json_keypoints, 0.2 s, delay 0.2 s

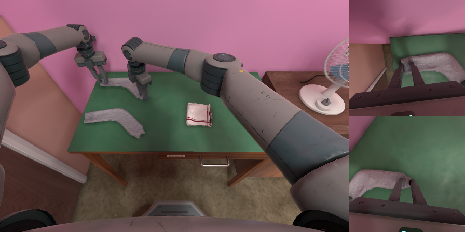R 676 158 118, 4 3 -100, -79 -61 -5, 28. L 780 390 118, 1 -4 -100, 8 -100 4, 26. Base. Head 0 54. Camera 128 2 710, 58 0 -81, 0 -100 0
{"right": {"points": [671.7, 155.1, 238.1, 695.1, 173.3, 119.3, 656.9, 143.6, 117.1]}, "left": {"points": [779.6, 395.5, 238.3, 782.3, 367.2, 119.4, 778.5, 413.2, 117.4]}, "base": [0.0, 0.0, 0.000], "head": [0.001, 0.949]}

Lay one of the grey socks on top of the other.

{"right": {"points": [681.4, 162.4, 234.0, 697.2, 174.8, 114.8, 674.2, 156.8, 113.4]}, "left": {"points": [780.5, 384.4, 233.8, 782.4, 364.4, 114.6, 780.0, 393.4, 113.3]}}
